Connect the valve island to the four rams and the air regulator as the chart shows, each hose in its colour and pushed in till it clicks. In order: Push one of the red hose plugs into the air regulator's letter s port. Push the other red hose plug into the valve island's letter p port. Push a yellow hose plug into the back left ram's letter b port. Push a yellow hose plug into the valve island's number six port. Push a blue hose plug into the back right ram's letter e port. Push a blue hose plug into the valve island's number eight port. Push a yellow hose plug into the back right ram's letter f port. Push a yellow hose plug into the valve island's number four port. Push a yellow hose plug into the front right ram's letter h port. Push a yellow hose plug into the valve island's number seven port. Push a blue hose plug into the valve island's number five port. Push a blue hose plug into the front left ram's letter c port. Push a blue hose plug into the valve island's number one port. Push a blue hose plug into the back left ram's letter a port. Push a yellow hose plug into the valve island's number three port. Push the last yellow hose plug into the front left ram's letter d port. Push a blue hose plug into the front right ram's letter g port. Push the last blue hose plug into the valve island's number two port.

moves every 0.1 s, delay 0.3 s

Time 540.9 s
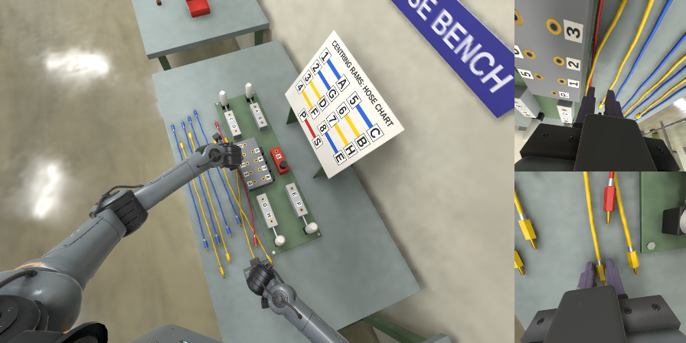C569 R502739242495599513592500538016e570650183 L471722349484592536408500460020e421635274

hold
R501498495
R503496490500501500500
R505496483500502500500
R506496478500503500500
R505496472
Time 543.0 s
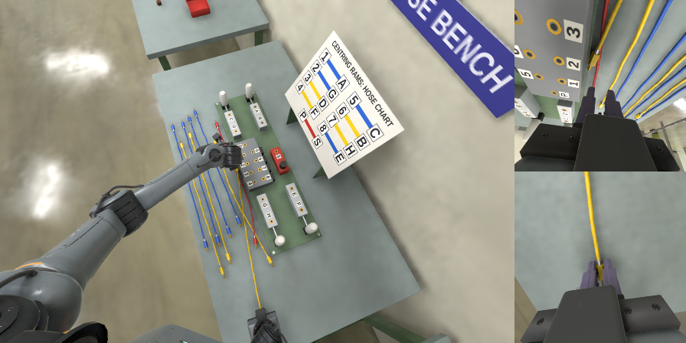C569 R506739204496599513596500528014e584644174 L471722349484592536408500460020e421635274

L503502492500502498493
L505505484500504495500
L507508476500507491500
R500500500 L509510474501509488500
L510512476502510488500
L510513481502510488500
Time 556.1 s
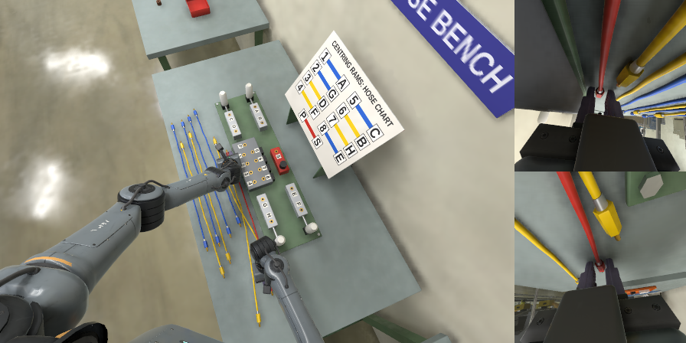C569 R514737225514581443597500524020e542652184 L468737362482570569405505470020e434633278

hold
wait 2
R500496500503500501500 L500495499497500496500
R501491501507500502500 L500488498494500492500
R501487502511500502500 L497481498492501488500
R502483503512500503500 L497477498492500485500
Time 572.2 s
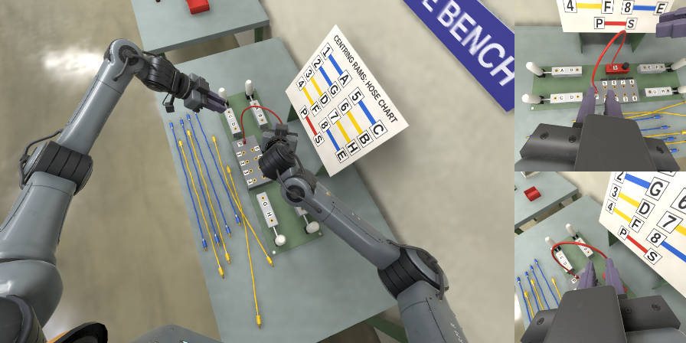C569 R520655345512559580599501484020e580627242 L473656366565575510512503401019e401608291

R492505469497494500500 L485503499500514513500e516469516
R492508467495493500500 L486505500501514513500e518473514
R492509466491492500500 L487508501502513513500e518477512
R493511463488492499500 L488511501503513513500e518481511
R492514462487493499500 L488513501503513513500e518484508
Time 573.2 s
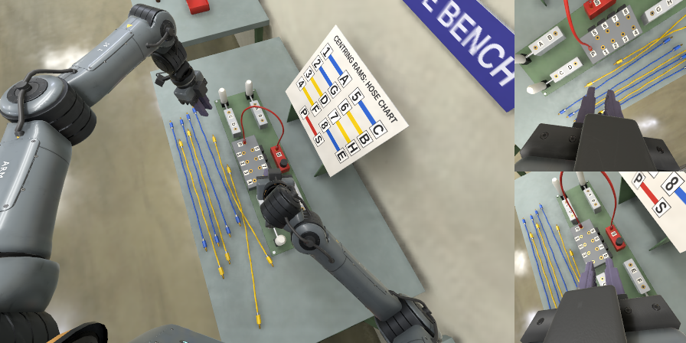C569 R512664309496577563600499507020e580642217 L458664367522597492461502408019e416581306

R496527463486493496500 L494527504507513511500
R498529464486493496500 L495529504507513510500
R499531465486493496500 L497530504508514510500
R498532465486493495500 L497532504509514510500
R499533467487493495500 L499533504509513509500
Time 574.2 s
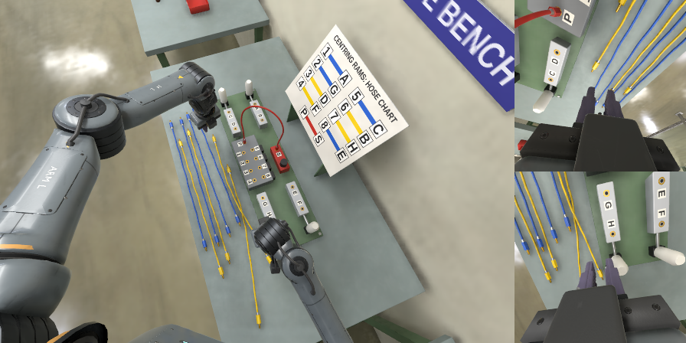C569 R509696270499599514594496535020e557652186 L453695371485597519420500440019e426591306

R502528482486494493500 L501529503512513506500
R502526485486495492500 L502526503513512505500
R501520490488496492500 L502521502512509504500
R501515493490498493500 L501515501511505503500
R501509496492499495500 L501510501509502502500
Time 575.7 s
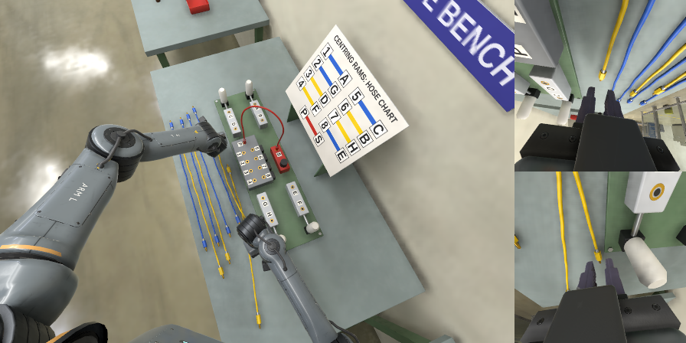C569 R511720255523593473586493551020e547652196 L454719374481579559405500469019e428606300

R503515493493500496500 L499499501501500500500
R502511496495500497500 L499501500
R499505497 L498509504503500501500
R495502496499500500500 L497516508505500502500
R494500495 L498516506504500501500
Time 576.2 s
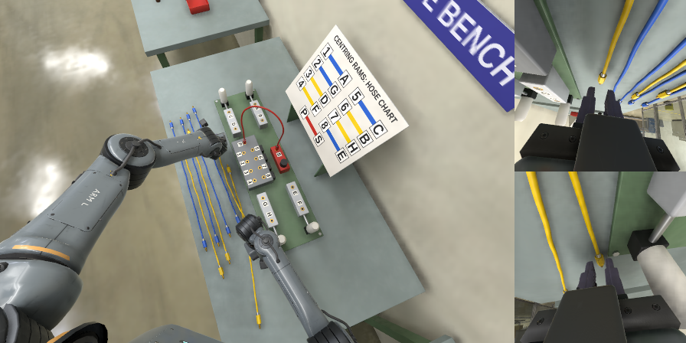C569 R513729250531585459586493551020e543651201 L453723376480576562405500469019e432611297

R494500496 L498511504503500501500
R495502499 L499507503
R498504500 L500507500501500500500
R501505500 L500505500
R501504500 L500504499
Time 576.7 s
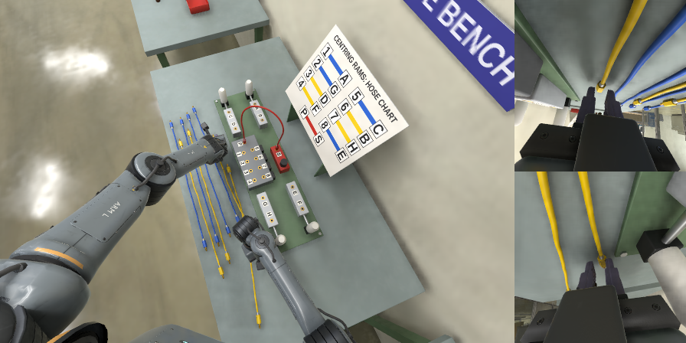C569 R510730248532585457586493551020e541651202 L452730379478571566405500468019e441620291

R500502500
hold
hold
R500500500500500500480 L500500500500500500480
L500500500
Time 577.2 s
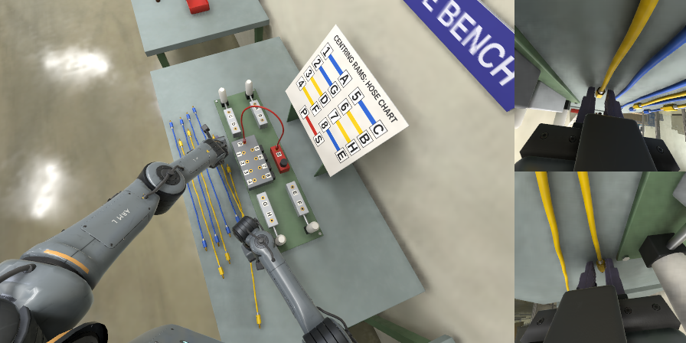C569 R510732248532585457586493551020e541650203 L452732379478571567405500468019e446624287

hold
hold
hold
hold
hold
hold
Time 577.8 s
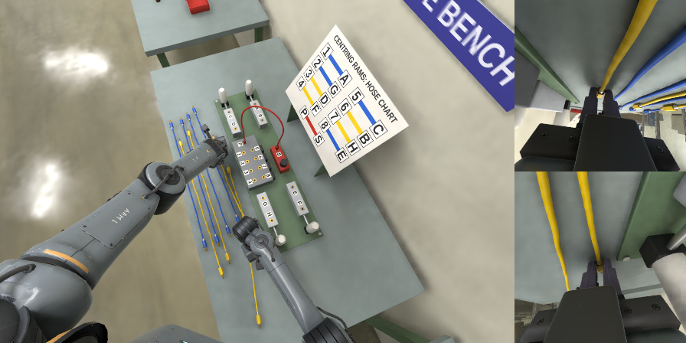C569 R510732248532585457586493551014e541650203 L452732379478571567405500468013e446624287

R500495501504500502500 L500493500496500497500
R500489502508500505500 L500484500492500494500
R500482503511500507500 L497474500490499490500e459458532
R501476503513501507500 L498469498488497487500e460458526
R501473504513502507500 L497466498487493487500
R500471507512503507500e511501476 L498465500488491487500
R500470510512504507500e508501480 L497466502489489488500
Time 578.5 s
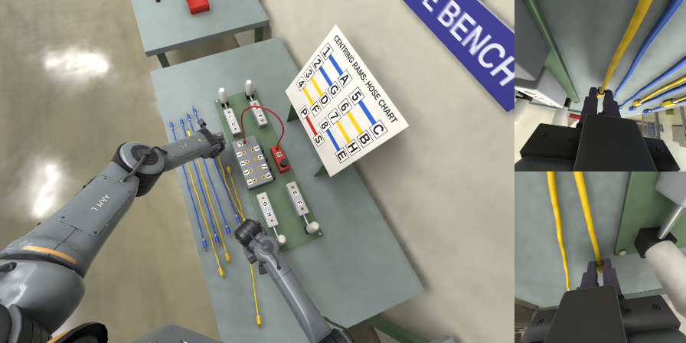C569 R510727249526591467586494550014e546652196 L452725378484578560406505468013e434613296

R500470512512505506500e509500484 L496466503490488489500
R499469514513505506500 L497465503490488489500
R498467517513505506500 L498465504489488489500
R498466519513505506500 L498465505489487489500
R498466522514505505500 L498465506490487489500
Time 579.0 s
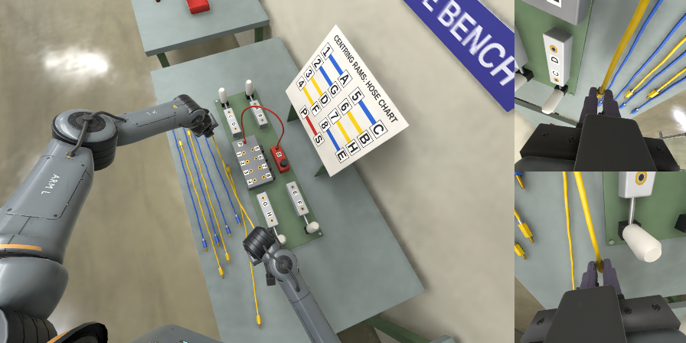C569 R510711253512599489590494543014e553652184 L450707378495591541416518450013e418596303

R497467524514505505500 L500466506490488489500
R497467526514505505500 L501467507490488489500
R496468527514505505500 L503469508490488489500
R496469527514505504500 L504471507490488489500
R496471528514505504500 L506473507490487489500
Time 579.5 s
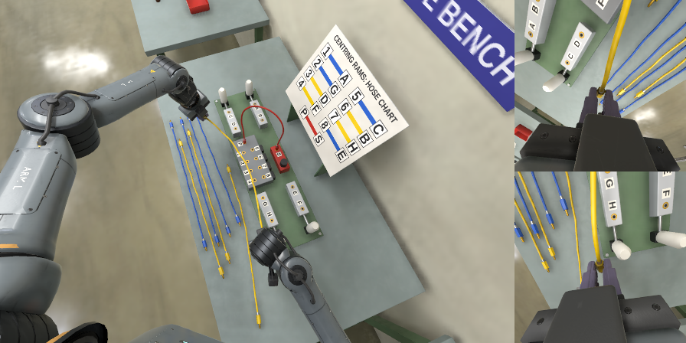C569 R509692264502599514594494533014e559652183 L449688381508597523435522428013e415588305

R496473530514505504500 L507476506490487489500e537493505
R496475530514505503500 L510478505491488489500e537495503
R495477530514505503500 L511478504492488489500e526497501
R495479531514505503500 L514480502493488488500e511497500
R494481532514505502500 L516484499493488487500e501498500
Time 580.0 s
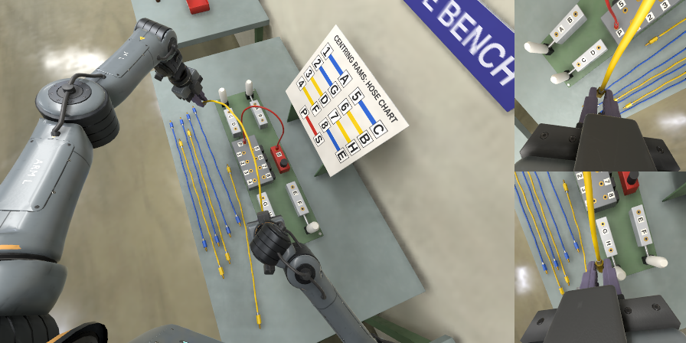C569 R507676279497592540598494521014e570650196 L451672385525596508459518411013e428583308

R493483532514505502500 L517487496493488487500e495499500
R494486531513504502500 L518490494494487487500e484500501
R494489527511503501500 L517493493495489489500e472502498
R495492522509503501500 L515494494497492491500e463507496
R495493521508503501500 L515494494498492491500
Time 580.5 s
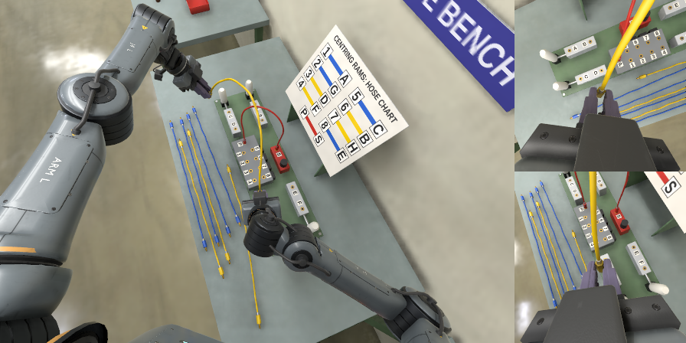C569 R504665296499577563599494510014e585637224 L459662385546589504484512402013e434582308

R494493524510504500500 L517494493498490489500
R493493529512505500500 L520494493498487488500
R494493532511505500500 L522495493498485489500
R494494530508506500500 L524496493499484490500
R494496525504506500500 L522498496499485493500
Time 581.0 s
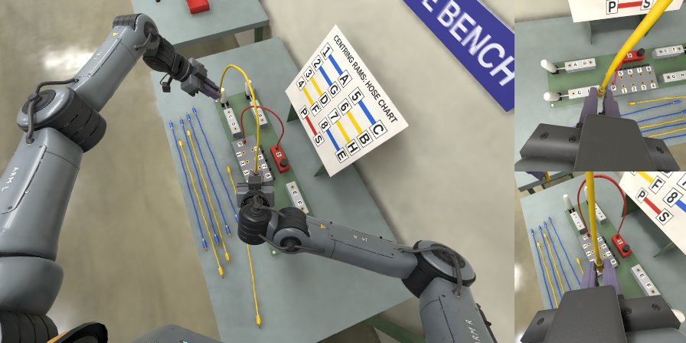C569 R500660310502563577600494502014e587619246 L469659381561579508505506400013e415588305

R495498520502505500500 L518499500498486497500
R498499516501504500500 L516500503499490498500
R499499514 L515501504499494499500
R499500508 L510502502
hold
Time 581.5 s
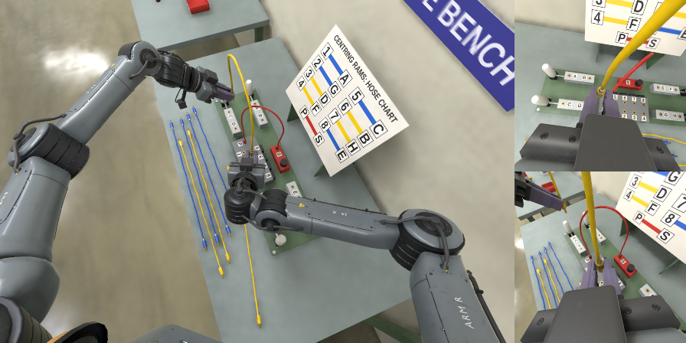C569 R497657325511553584599495490014e577610257 L480657379566571525534501406013e402601296

L500500500
hold
hold
B501499501
B505493508
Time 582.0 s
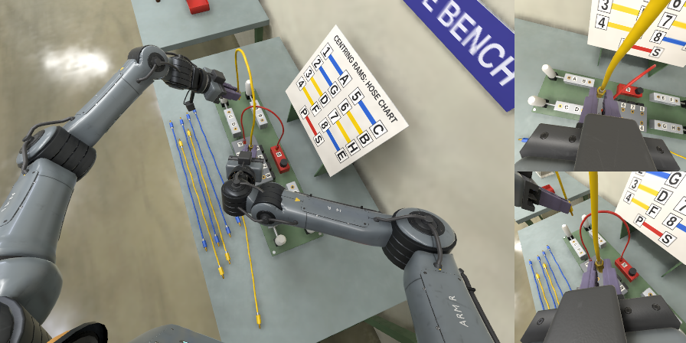C569 R497657329512553584599495489014e575611258 L485658380566570527539499408013e404602296

B513481520
B521469532
B526463538
B525465536
B518475527
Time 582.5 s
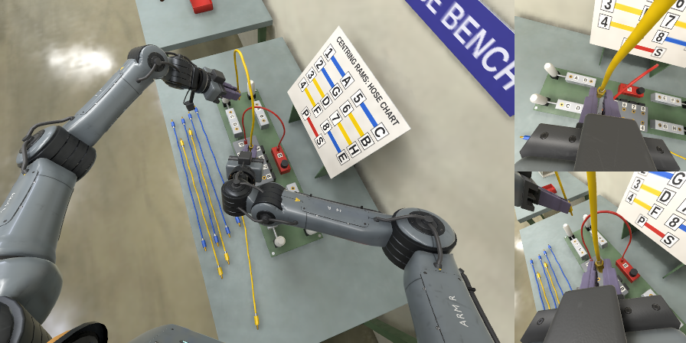C569 R497657329512553584599495488014e576611258 L484658380566570527539499408013e405602296

B508489513
hold
hold
hold
hold
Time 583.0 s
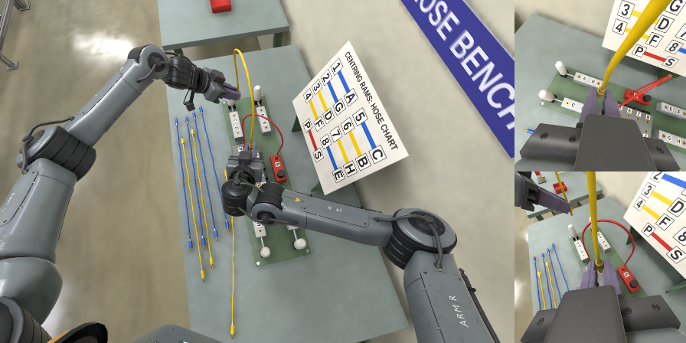C569 R497657329513552584599495489014e575611258 L485657381566570527539499408013e404602296

hold
hold
hold
hold
R500501500 L500501500
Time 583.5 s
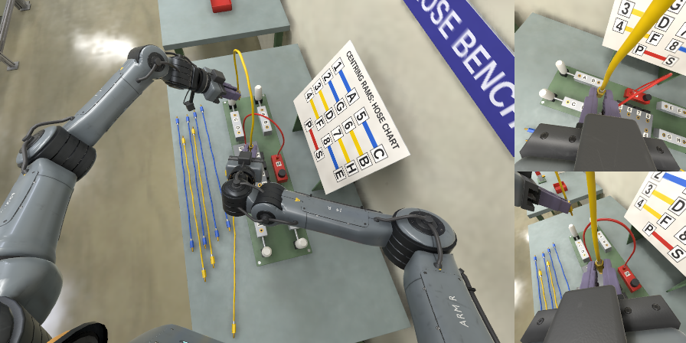C569 R497657329512553584599495489014e575611258 L484657380566570527539499408013e404602296

R500505500e500505500 L500505500e500505500
R500510500e500511500 L500511500e500511500
R500516500e500517500 L500516499e500517500
R500521500e500519500 L500520500e500520500
R500526500e499520501 L500525500e501522500
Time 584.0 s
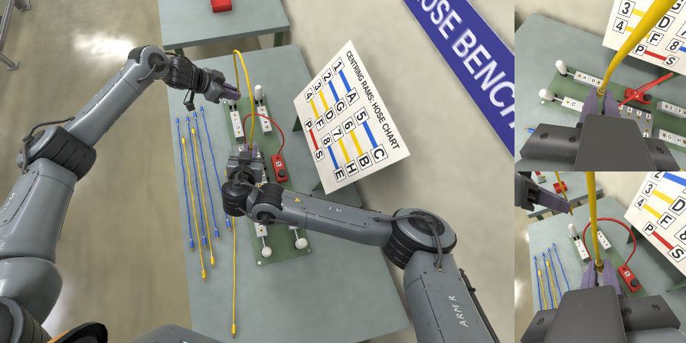C569 R497657329512553584599495489014e575611258 L484658381566570527539499408013e405602296

R500524500e499520501 L500525500e501522500
R500521500e500521500 L500522500e500521500
R500521500e500521500 L500521500e500521500
R500520500e500521500 L499519500e500520500
R500519500e500520500 L500520500e500520500
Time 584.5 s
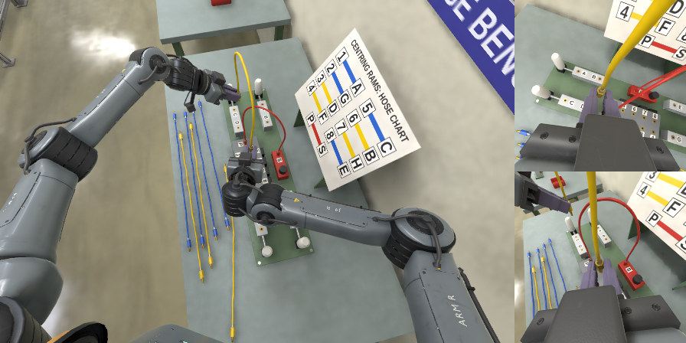C569 R497659329513552584599495488014e575611258 L485659380566570527539499408013e405603296

R500520500e500520500 L500520501e500520500
R500521500e500520500 L500520500e500520500
R500519500e500520500 L500519500e499519500
R499518500e500520500 L500519500e499520500
R500520500e500521500 L500520500e500521500
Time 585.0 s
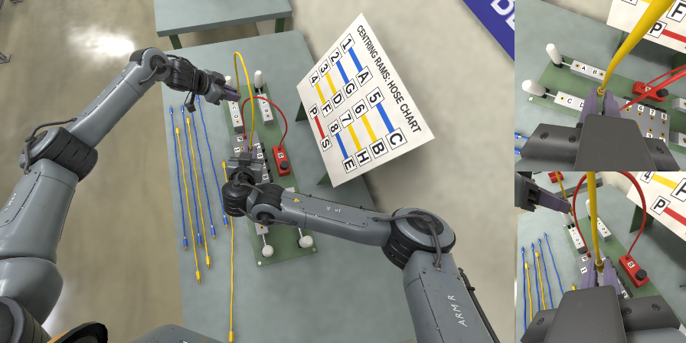C569 R497659329512553584599495488014e575611258 L484659381566570527539499408013e405603296

R500521500e500521500 L500521500e500521500
R500521500e500520500 L500521500e500521500
R500519500e500520500 L500519500e500521500
R500518500e501520500 L500519500e500520500
R500516500e501521499 L500516500e499518500
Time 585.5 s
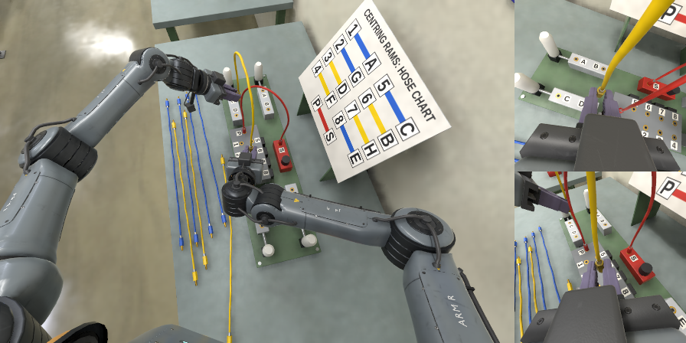C569 R497659329512553584599495488014e575611258 L484659380566570527539499408013e405603296

R500511500e501517499 L500511500e498514500
R500506500e501508500 Le499507500
hold
L500500501
hold
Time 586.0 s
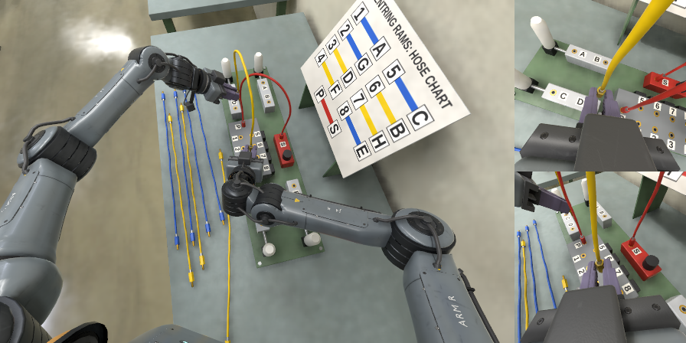C569 R497657329512553584599495489014e575611257 L484658380566570527539499408013e404602296

hold
R501502502 L504502510
R501503505 L509504518
R503506510 L520506516
R503509513 L529509508
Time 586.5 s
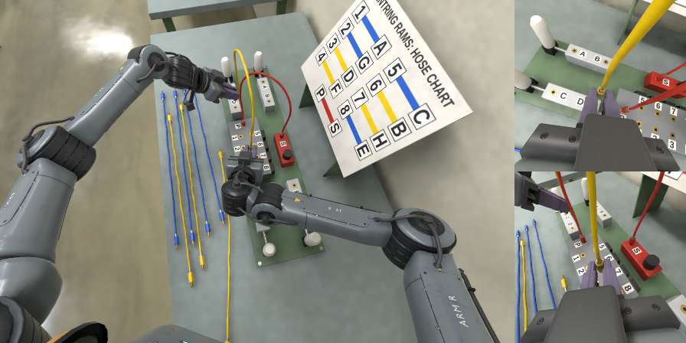C569 R497657329512553584599495489014e575611258 L485658381566570527539499408013e405602296

R503510514500501500500 L535510501
R503508515 L538509498
R502506514 L534507502
R502505513 L529506505
R501504510 L521504506
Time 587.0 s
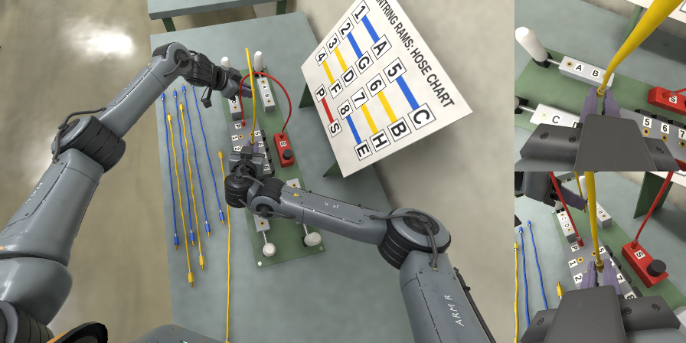C569 R498661335514552584599495487014e574612258 L499662386566570527539499408013e420601301

R501503507 L515502505
L507501503
R500500501
hold
hold
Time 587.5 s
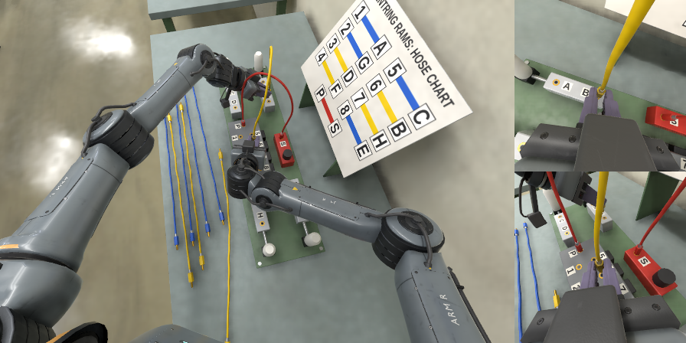C569 R499664341514552584599495487014e571612258 L511664388566570527539499408013e435599303

hold
hold
hold
hold
hold
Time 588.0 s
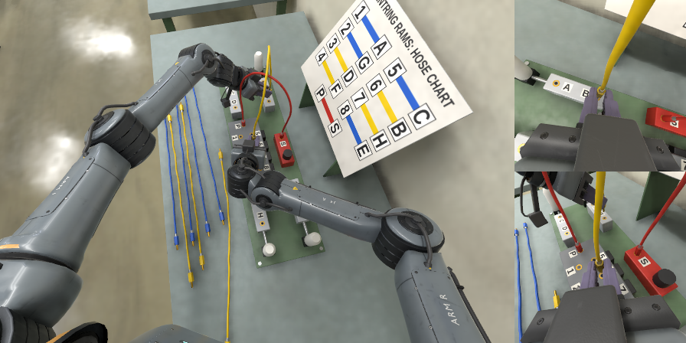C569 R499664341513552584599495487014e571612258 L511664389566570527539499408013e436599303

R500506501 L500506500
R500512501 L501512501
R499513500 L501512500
R500510500 L501509500
R500507500 L500507500
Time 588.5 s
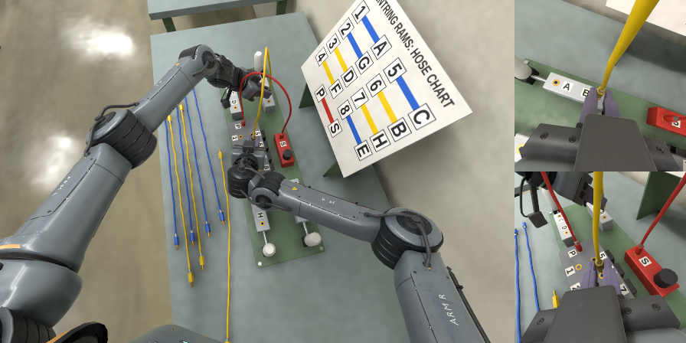C569 R499665341513552584599495487014e571612258 L511666389566570527539499408013e436599303

R500505500 L500505500
R500504500 L500505500
R500505500 L500505500
L500503500
hold
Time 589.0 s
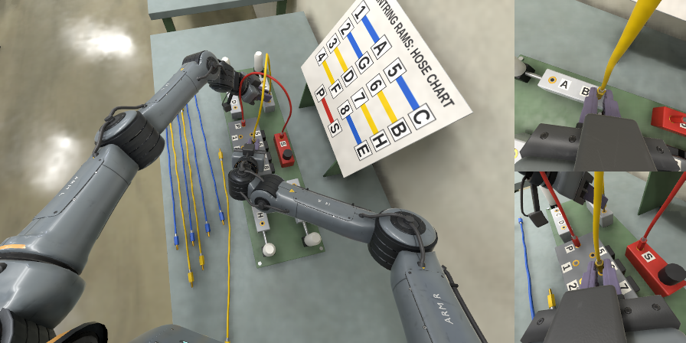C569 R499670341513552584599495487014e569613258 L512670389566570527539499408013e440599303

hold
R500505499 L499505500500500501500
R500508499 L499508499
R500510498 L498510499
R500509498 L498510499
R500510498 L498510499
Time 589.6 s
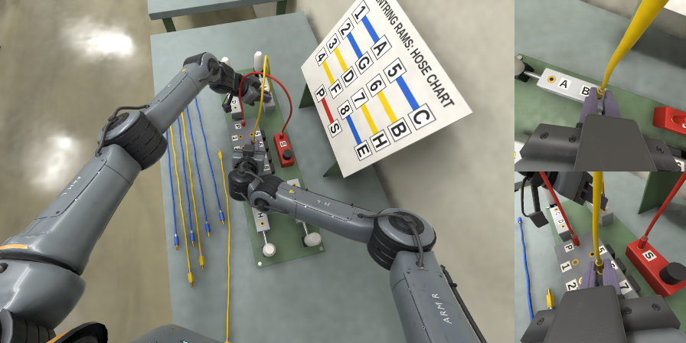C569 R499671341513552584599495487014e569614258 L512672389566570527539499408013e442599303

R500511497 L497511498
R500509497 L497511498
hold
R500505498 L498504498
R500502499 L499501498
